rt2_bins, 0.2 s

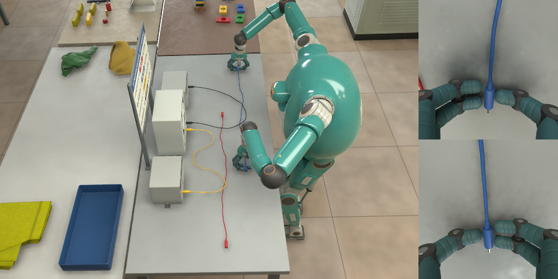R 373 -471 850, 6 -13 -99, 99 11 4, 14, tips 0 -16 129, 12 15 130, -12 14 131. L 296 266 850, 3 15 -99, -99 -11 -5, 14, tips 0 16 129, 12 -15 129, -12 -14 131. Base. Camera 285 1484 2385, 10 -67 -74, -99 -10 -4

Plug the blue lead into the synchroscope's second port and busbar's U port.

0 128 128 128 128 128 128 241 128 129 128 128 126 128 128 125 128 128 128 128 128 128 128 238 128 128 128 128 129 128 128 130 128 128 128 128
